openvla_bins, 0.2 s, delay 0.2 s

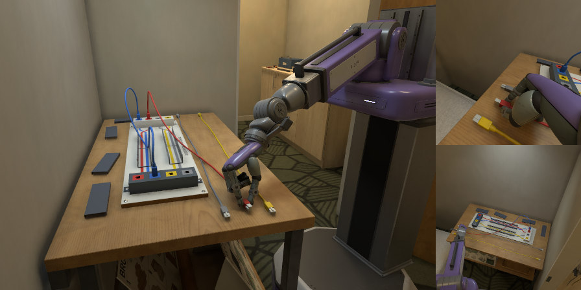R 64 123 653, 17 98 -14, -94 12 -31, 0, tips 15 39 121, 16 63 122, 7 33 78, -8 29 69, -17 30 59. Base. Camera 349, 0 -94 -35

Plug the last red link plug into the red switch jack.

116 100 112 124 130 129 0 129 128 128 129 127 127 128 128 126 128 128 127 128 128 127 128 128 128
